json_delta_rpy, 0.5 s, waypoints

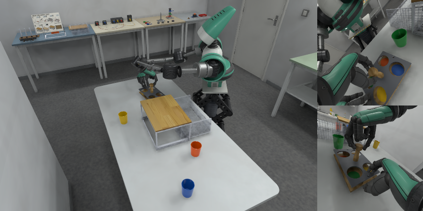R 541 55 48, -29 32 -90, 19 94 28, 40, tips 15 19 124, 24 74 125, 6 75 125, -10 41 66, -22 39 59. L 474 138 113, 0 0 -100, 96 29 0, 27, tips 16 -24 125, 24 -68 126, 6 -64 125, -10 -42 56, -22 -42 51. Base. Camera 156 1519 930, 15 -79 -59, -98 -17 -2

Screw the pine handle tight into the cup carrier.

{"right": {"position": {"x": -0.8, "y": -0.5, "z": -7.1}, "rotation": {"roll": -0.9, "pitch": 0.6, "yaw": 0.0}, "grip": 0.41, "thumb": {"thumb_x": 0.1, "thumb_y": -0.1, "thumb_z": 0.0}, "index": {"index_x": 0.0, "index_y": 0.6, "index_z": 0.7}, "middle": {"middle_x": -0.4, "middle_y": -3.4, "middle_z": 0.5}, "ring": {"ring_x": 0.0, "ring_y": 0.0, "ring_z": 0.4}, "little": {"little_x": 0.6, "little_y": 0.3, "little_z": 0.1}}, "left": {"position": {"x": 3.5, "y": 2.8, "z": -0.9}, "rotation": {"roll": -0.1, "pitch": 0.5, "yaw": 60.1}, "grip": 0.43, "thumb": {"thumb_x": 0.1, "thumb_y": 5.2, "thumb_z": 0.0}, "index": {"index_x": -1.0, "index_y": -7.3, "index_z": 0.0}, "middle": {"middle_x": 0.0, "middle_y": -9.6, "middle_z": 0.1}, "ring": {"ring_x": 0.0, "ring_y": 2.0, "ring_z": 6.0}, "little": {"little_x": 1.0, "little_y": 3.3, "little_z": 4.4}}}
